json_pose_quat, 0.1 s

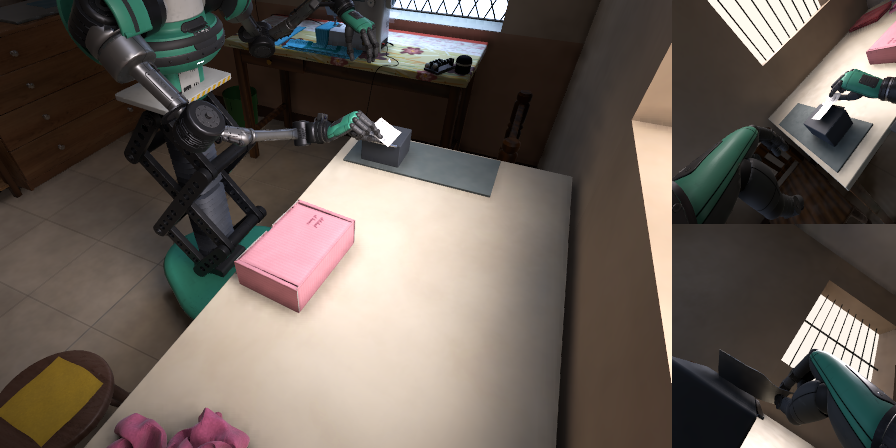R 564 114 112, 90 14 -41, 40 7 91, 0, tips 15 40 123, 17 50 125, 6 44 63, -10 42 56, -22 42 51. L 405 368 226, 20 -6 -98, -92 33 -21, 65, tips 15 -6 124, 24 -87 126, 7 -87 125, -10 -40 66, -22 -39 60. Base. Camera 891 -869 697, -32 68 -66, 91 42 0
{"right": {"position": [0.564, 0.114, 0.112], "rotation": [0.352, 0.545, 0.639, 0.413], "gripper": 0.000, "thumb": [0.015, 0.040, 0.123], "index": [0.017, 0.050, 0.125], "middle": [0.006, 0.044, 0.063], "ring": [-0.010, 0.042, 0.056], "little": [-0.022, 0.042, 0.051]}, "left": {"position": [0.405, 0.368, 0.226], "rotation": [0.064, -0.571, 0.814, -0.082], "gripper": 0.065, "thumb": [0.015, -0.006, 0.124], "index": [0.024, -0.087, 0.126], "middle": [0.007, -0.087, 0.125], "ring": [-0.010, -0.040, 0.066], "little": [-0.022, -0.039, 0.060]}, "base": [0.000, 0.000, 0.000]}

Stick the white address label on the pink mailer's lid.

{"right": {"position": [0.564, 0.115, 0.145], "rotation": [0.353, 0.544, 0.639, 0.413], "thumb": [0.018, 0.056, 0.117], "index": [0.021, 0.031, 0.116], "middle": [0.006, 0.045, 0.062], "ring": [-0.010, 0.044, 0.056], "little": [-0.021, 0.041, 0.051]}, "left": {"gripper": 0.066, "thumb": [0.015, -0.007, 0.124], "index": [0.024, -0.086, 0.126], "little": [-0.022, -0.040, 0.059]}}
